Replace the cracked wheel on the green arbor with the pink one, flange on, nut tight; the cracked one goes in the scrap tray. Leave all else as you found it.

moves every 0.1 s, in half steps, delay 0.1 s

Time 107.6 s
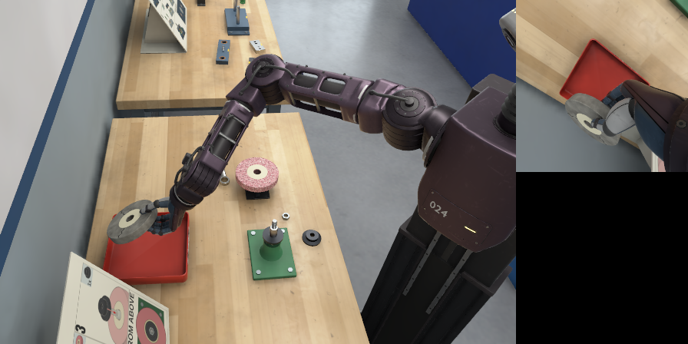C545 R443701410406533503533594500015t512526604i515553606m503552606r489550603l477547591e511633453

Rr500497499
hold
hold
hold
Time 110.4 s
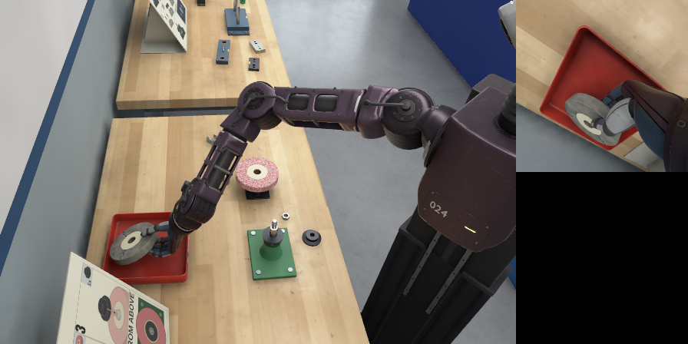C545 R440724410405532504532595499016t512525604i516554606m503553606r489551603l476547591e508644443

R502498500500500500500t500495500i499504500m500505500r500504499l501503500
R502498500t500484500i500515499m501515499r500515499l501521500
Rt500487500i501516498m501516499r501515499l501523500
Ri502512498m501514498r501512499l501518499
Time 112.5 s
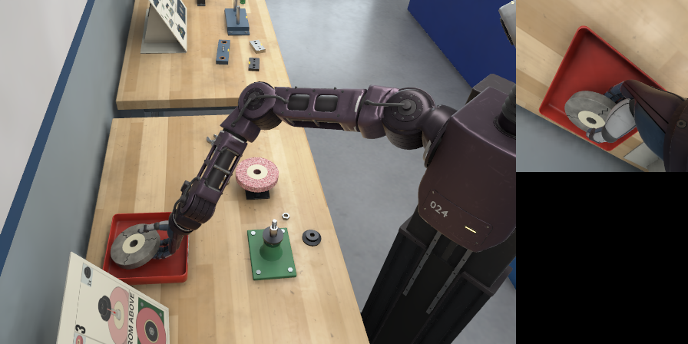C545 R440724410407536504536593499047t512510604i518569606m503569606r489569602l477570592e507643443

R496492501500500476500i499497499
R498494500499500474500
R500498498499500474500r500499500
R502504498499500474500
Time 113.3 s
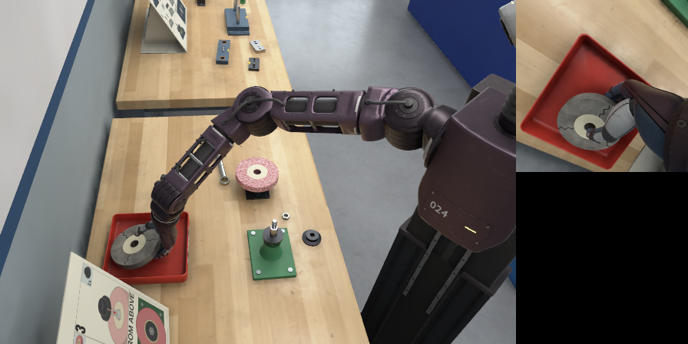C545 R440726410425566503566575497046t512510604i517568605m503567605r490568602l477571592e505644435

R506510499499500474500l501500500
R510510498500500476500
R516510499500500478500
R524506498499500482500
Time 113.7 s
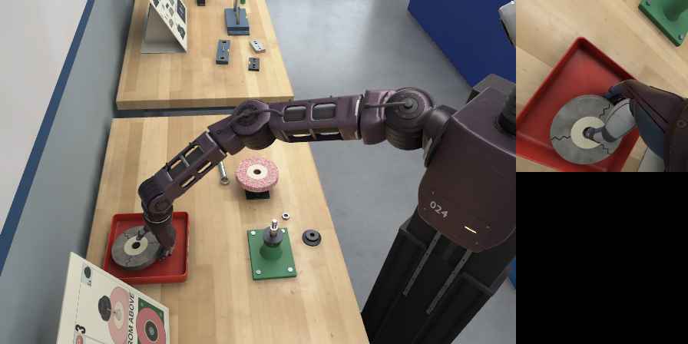C545 R442729410438578502578562497047t512510604i518569605m503568605r490570602l477571592e504648429

R532502498499500486500l499500500
R529498501500500490500
R516498501
Ri500500501
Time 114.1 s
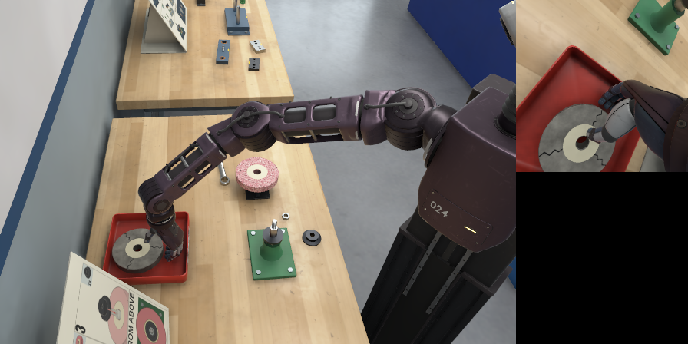C545 R446730410444583502583556497046t512510604i518568605m503569605r490569602l477571592e504648429

Ri500501500
hold
R504494499500500502500t501506501i500495500m500495500r500495500l500496500
R510472498501500506500
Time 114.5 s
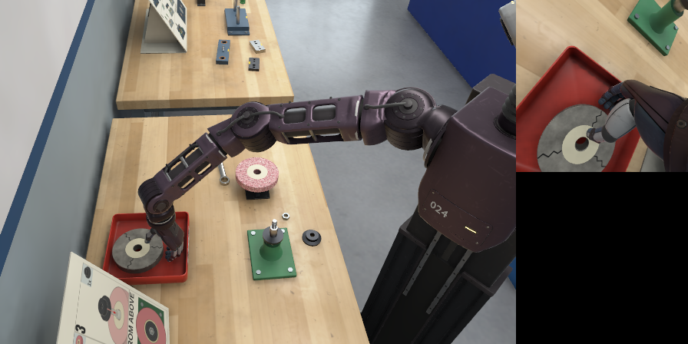C545 R446730410444583502583556497044t512511604i518567605m503567605r490568602l477570592e504647430

R514450499500500512500t500505500i500495500m500495500r500495500l500496500
R516434501501500514500t500504499m500498499l500497500
R518434499501500516500t500510498i500495499m500497499e510450553
R519446492500498520500t499500500i499500500m500499500
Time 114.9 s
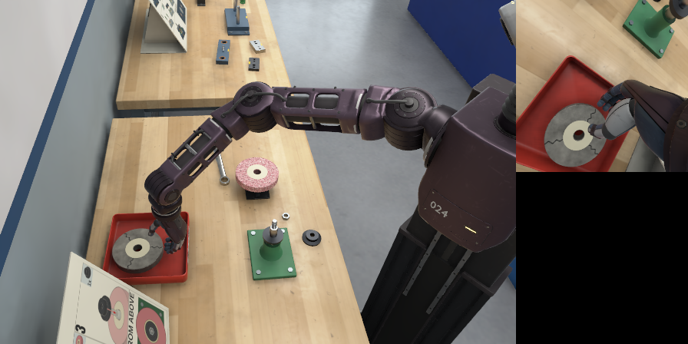C545 R449719410436577502577564498031t513519604i518561605m503562605r490563602l477565592e505639440

R518458489499496527500t500497500i500501500
R518464485498492533500m500501501
R519462482498492535500t500498500m500501500
R519464482498492535500
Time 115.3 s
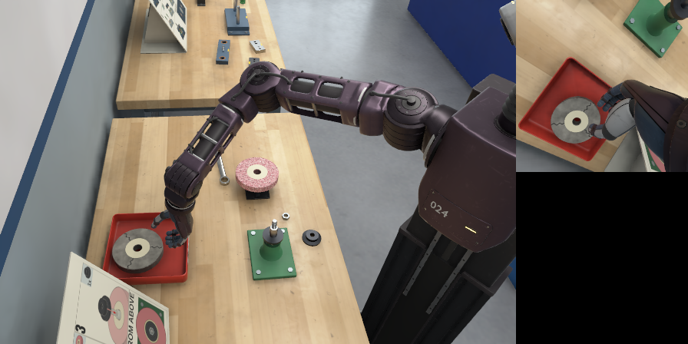C545 R452710407422562499562578500034t512516604i518562605m503563605r490563602l477565592e509634449

R519466482496492533500
R517470483495492529500
R514474485496494525500
R508484490499496514500
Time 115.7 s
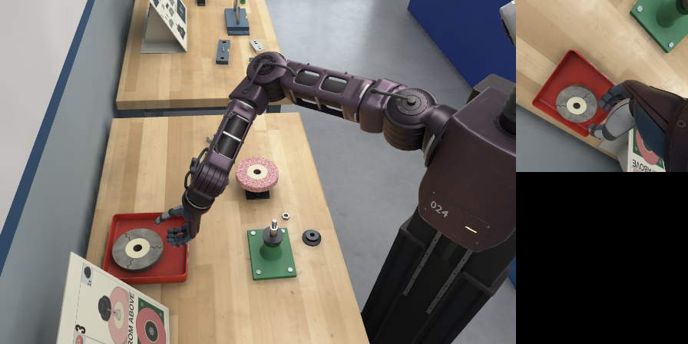C545 R454703404410544493544590500034t512516604i518562605m503563605r490563602l477565592e512632454

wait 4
R502500500
hold
hold
R500500500
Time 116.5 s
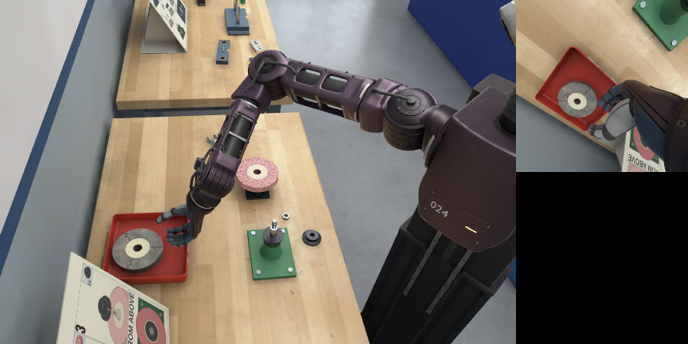C545 R454703404410542493542591501034t512516604i518562605m503563605r490563602l477565592e512632454

hold
R502500498
hold
B497501497
B489506487
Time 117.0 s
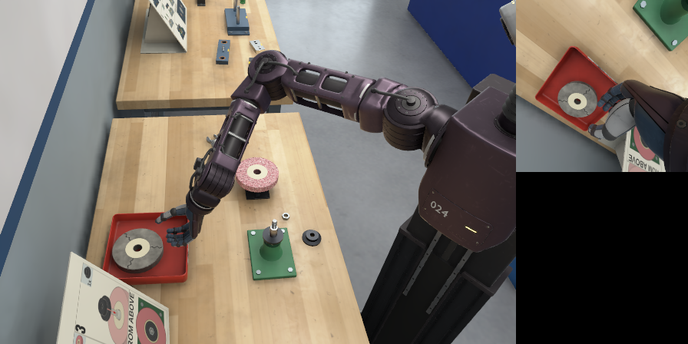C545 R454703404410542493542591501034t512516604i518562605m503563605r490563602l477565592e512632455

B477512474
B466518461
B456523450
B449528442
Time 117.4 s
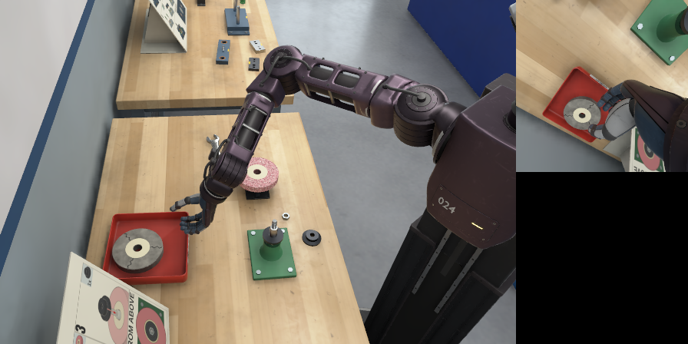C545 R467703421409542501542591497034t512516604i518562605m503563605r490563602l477565592e534631470

B446530438
B445531437
B448529439
B452527444
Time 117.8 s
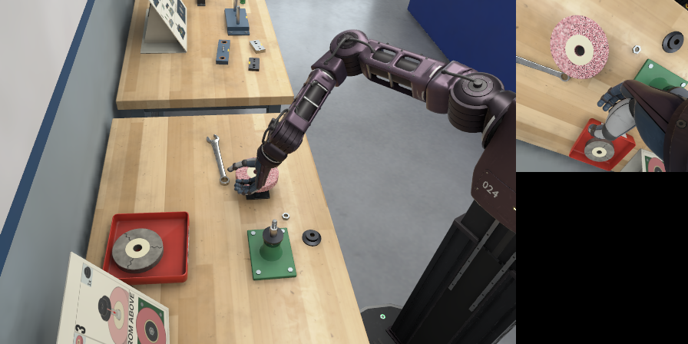C545 R502703454411542517541591489034t512516604i518562605m503563605r490563602l477565592e576632489

B459522453
B467517463
B480511476
B492505490
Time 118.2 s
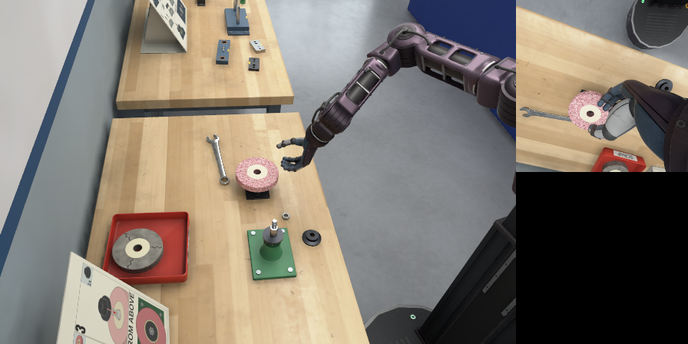C545 R529702473414542529539591484034t512516604i518562605m503563605r490563602l477565592e602632497

hold
hold
hold
hold
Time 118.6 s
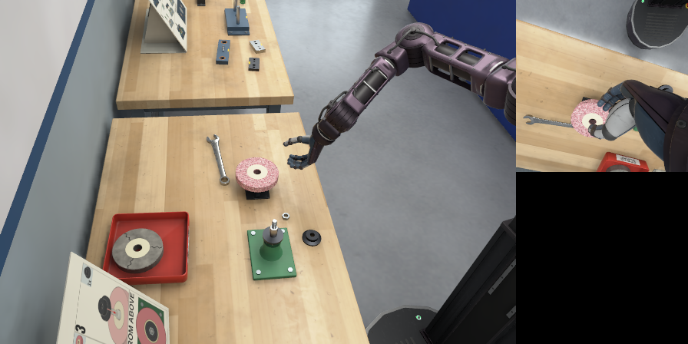C545 R529704473414543529539590483034t512516604i518562605m503563605r490563602l477565592e603632497

hold
hold
hold
hold
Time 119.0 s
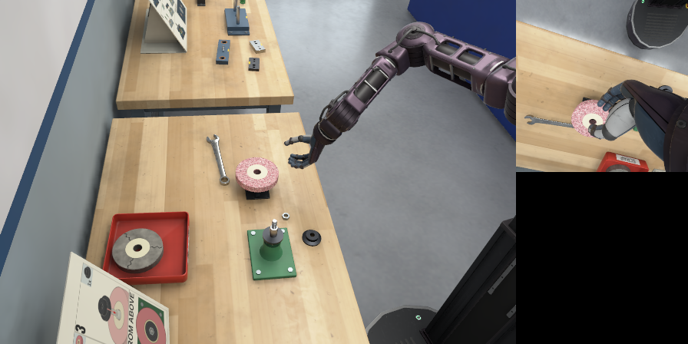C545 R530703473414542529539591484034t512516604i518562605m503563605r490563602l477565592e603632497

hold
hold
R504514492504498509500
R505534487507496517500
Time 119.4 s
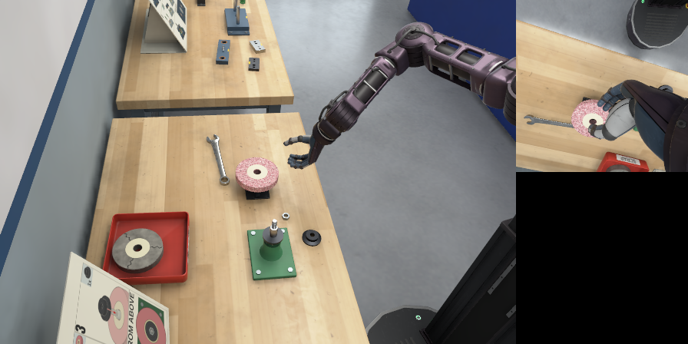C545 R530703473414542530538591484034t512516604i518562605m503563605r490563602l477565592e603632497

R508550483511494527500
R508556480513492530500
R512560478511492531500
R512558478510492529500
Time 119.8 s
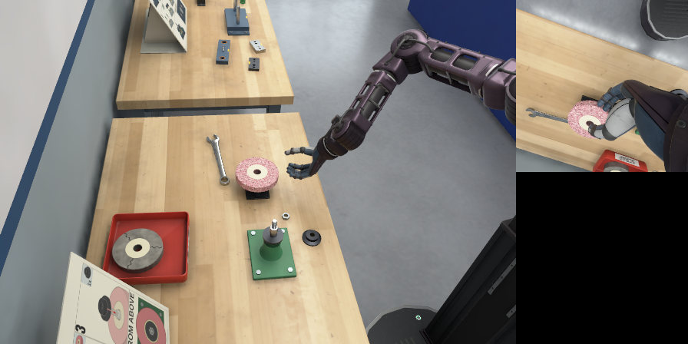C545 R531713470407523528522597492034t512516604i518562605m503563605r490563602l477565592e600639494

R509550482508492526500
R508542483508492523500
R505532487507494517500
R505524489505496514500
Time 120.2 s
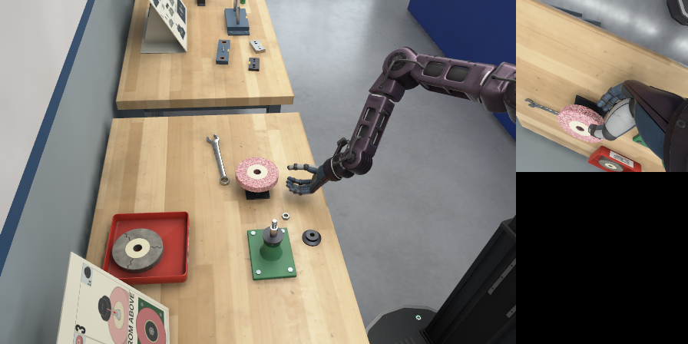C545 R532722467403505524505600499034t512516604i518562605m503563605r490563602l477565592e598648489

R504514495
hold
hold
R501498497
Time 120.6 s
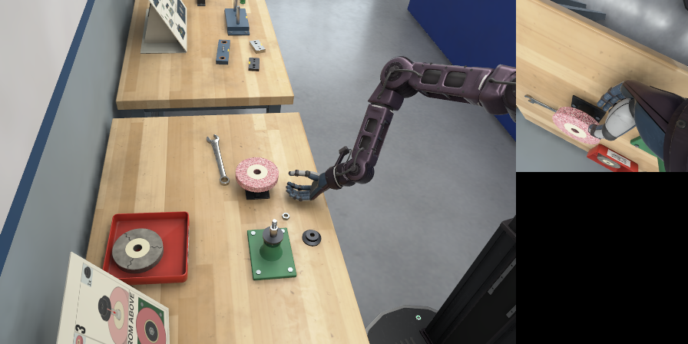C545 R533724466403500523500600500034t512516604i518562605m503563605r490563602l477565592e598650488

hold
hold
hold
R501498497
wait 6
R479498505501500502500
R456500510
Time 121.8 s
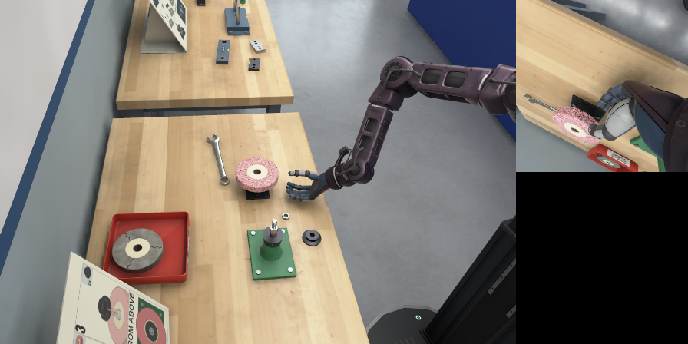C545 R531724466403500523500600500034t512516604i518562605m503563605r490563602l477565592e597650488

R445500511
R447500511
R457498507
R466498506
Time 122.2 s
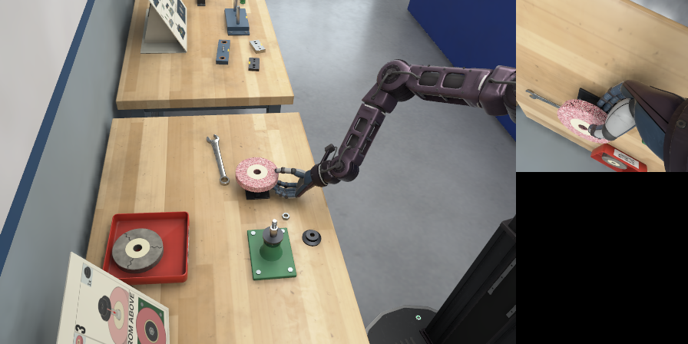C545 R520725469403499523500600500034t512516604i518562605m503563605r490563602l477565592e594651485

R481498503
hold
hold
Rt500504500i500496500m500495500r500495500l500496500
hold
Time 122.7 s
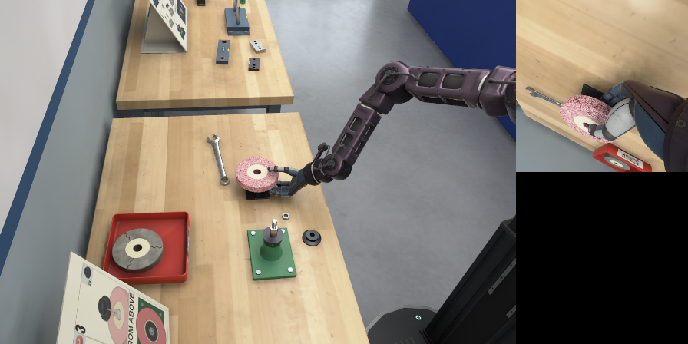C545 R518724469403500523500600500034t512516604i518562605m503563605r490563602l477565592e594651484

Rt500504500i500496500m500495500r500494500l500496500
Rt500503500i500496500m500495500r500494500l500495500
Rt500503500i500496500m500495500r500494500l500495500
Rt500503500i500496500m500495500r500494500l500495500
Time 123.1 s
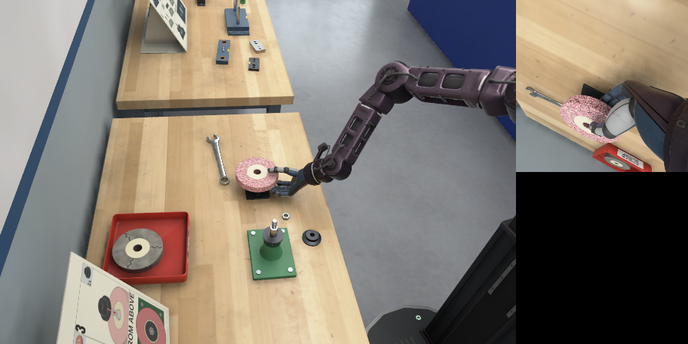C545 R518724469403500523500600500023t513521604i518557605m503556605r490555603l477558592e594651484

Rt500503500i500496500m500499500r500499499l500494500
Rt500503500i500495500m500501500r500500499l500494500
Rt500504500i499500500l500494500
Rt500505499i499497499m500497499r500499500l500499500
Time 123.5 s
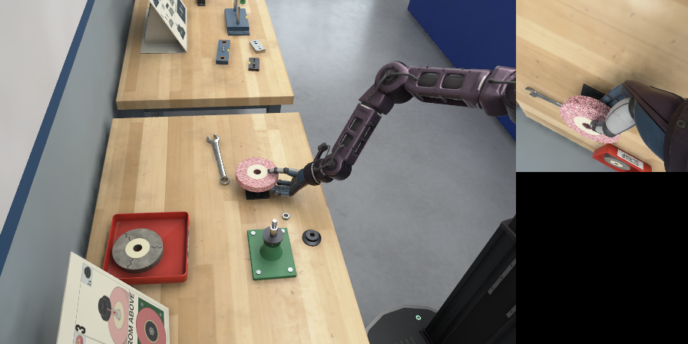C545 R518725469403500523500600500018t513523604i518553606m503555605r490554602l476552592e594651484

Rt502518494i499490496m500493498r500498499l501497499
Rt503529487i500483493m500491496r500496499
Rt504530486i500482493m500491497
Rt504530485
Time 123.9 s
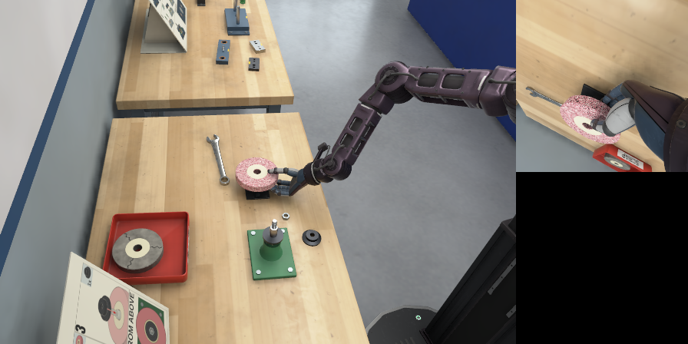C545 R518725469403500523500600501014t513525604i518552605m503553605r490553602l477551592e593651484

Rt503530486m501491497r500496499
Ri498482493
hold
hold
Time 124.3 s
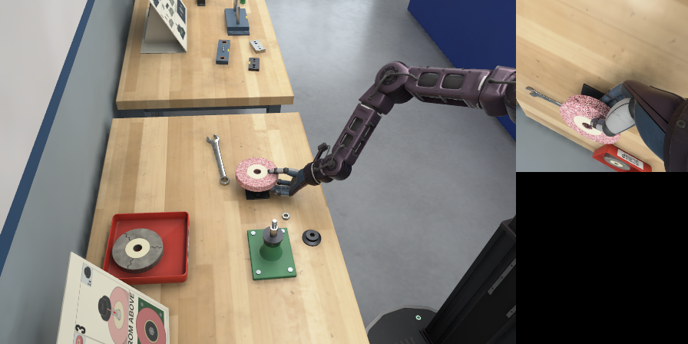C545 R518725469403500523500600501014t513525604i519552605m504552605r489552602l477551592e593651484

R502498499503500505500
R502498499507500510500
R502496499508500512500
R502496499506502513500
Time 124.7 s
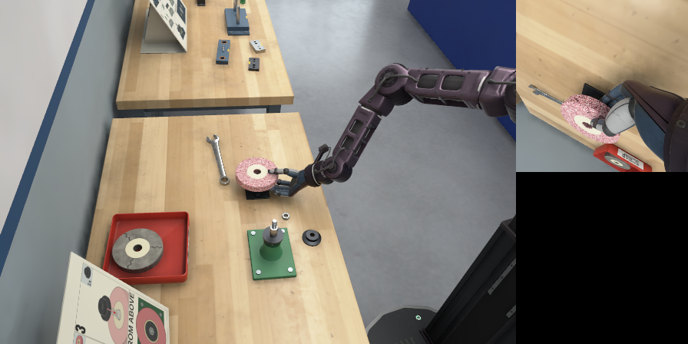C545 R518724469403494523495600504014t513526604i518552605m504552605r489552602l477551592e594653483

R502494499509502513500
R502490499509500513500
R503474498
R504456495502500506500
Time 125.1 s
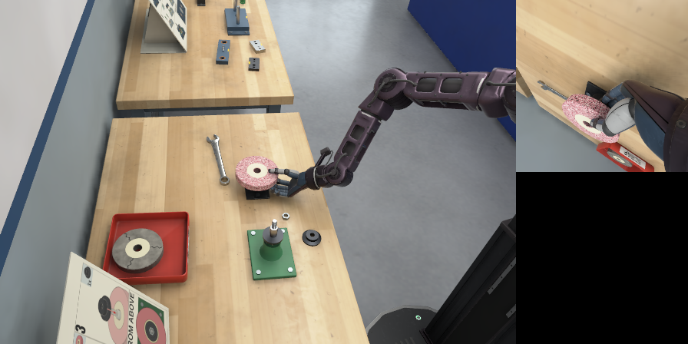C545 R518723469404486523488599509014t514525604i518552605m504552605r489552602l477550592e594654483

R505438479501494504500
R508430461502490503500e502460521
R511426444501484502500
R512432436501482502500
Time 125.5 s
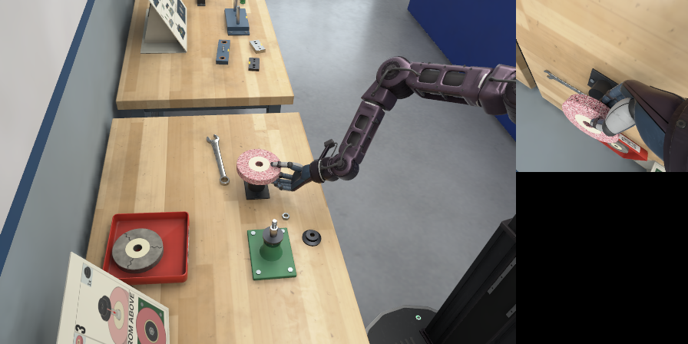C545 R519710463402486517487599509014t514525604i518552605m504552605r489552602l477550592e594647487

R512438429499480503500
R513442426499480503500
R514448421499478503500t501531485r501497499
R516456417501476502500
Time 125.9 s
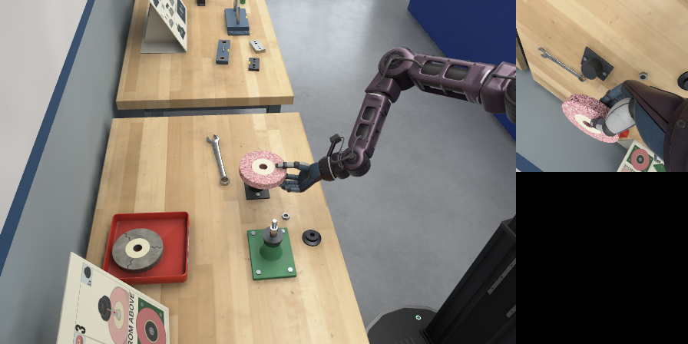C545 R521699448401486503486599506014t514525604i518552605m504552605r490552602l477550592e594643488

R516468412499474503500
R516478412499474503500
R515488415499476503500
R516498419499478503500
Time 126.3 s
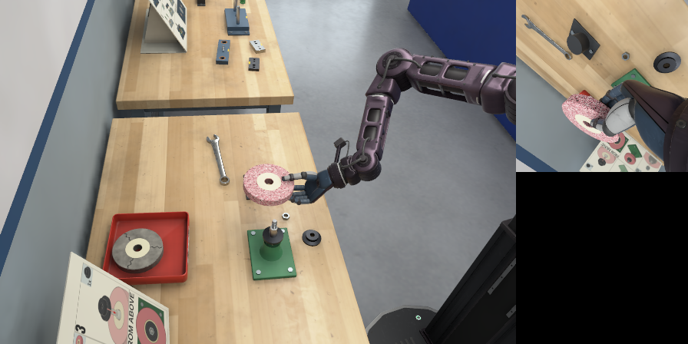C545 R524695430402486486485599504014t513525604i518552605m504552605r490552602l477550592e592644485

R513508431501480502500e479514473
R512514439501482502500
R509516453499486503500
R508518466498490501500
